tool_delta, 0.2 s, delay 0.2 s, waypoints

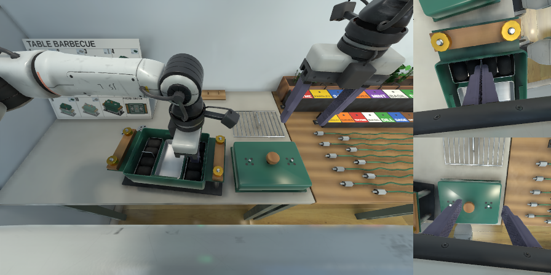R 250 281 258, 0 100 1, 99 0 -11, 84. L -34 396 204, 1 100 0, -11 0 -99, 2. Base. Head 0 55. Camera 1294, 0 82 57, 100 0 0

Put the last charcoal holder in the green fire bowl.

R503499502500500497500 L500501498499499500514 B500500499 E499500
